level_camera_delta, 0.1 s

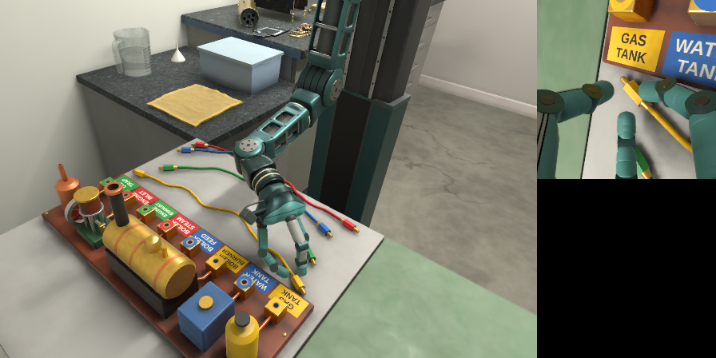R 78 539 436, 31 73 -61, -33 69 64, 28, tips 0 -22 153, 19 11 153, -19 11 153. Base. Camera 581, 3 61 80, 100 -5 0

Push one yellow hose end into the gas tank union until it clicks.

R500504500500503499501t500500499i501500500m499500500 B500500500
